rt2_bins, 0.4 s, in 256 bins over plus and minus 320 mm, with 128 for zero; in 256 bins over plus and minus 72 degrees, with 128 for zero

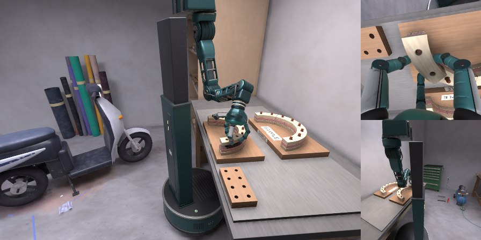R 27 -391 116, 0 0 -100, 85 53 0, 50, tips 0 -31 151, 33 19 152, -26 15 151. Base. Camera -473 -957 573, 34 84 -43, 92 -39 -5

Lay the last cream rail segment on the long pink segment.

0 129 128 120 128 128 128 195 128 128 128 128 128 128 128 128 128 128 128 128
